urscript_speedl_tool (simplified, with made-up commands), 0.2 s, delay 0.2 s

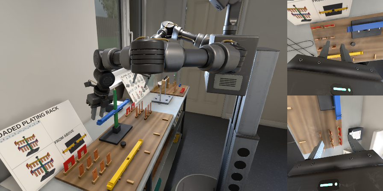R -27 353 1160, -32 95 1, -91 -31 25, 78. L -216 379 719, -25 96 14, 67 7 74, 34. Base. Camera 654, 0 36 93, 100 -1 0

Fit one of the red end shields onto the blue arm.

right: speedl(in_tool([-0.022, 0.011, 0.076, -0.05, -0.02, 0.75]), a=5)
right: rq_move(74)
left: speedl(in_tool([0.000, 0.000, 0.000, 0.00, 0.00, 0.00]), a=5)
left: rq_move(176)
set_base([0.000, 0.000, 0.00])
